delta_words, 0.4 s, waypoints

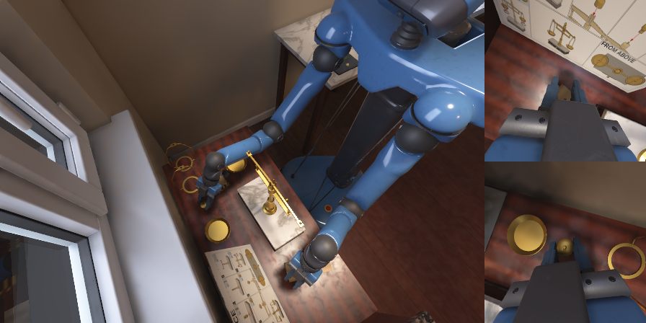R -226 982 337, -32 83 -47, -83 0 56, 32. L 117 959 39, -35 86 -36, -71 1 70, 27. Base. Camera 1054, -6 88 48, 100 6 0

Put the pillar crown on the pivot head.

R right 6 up 100 away 1 ccw 1 close 32 L up 100
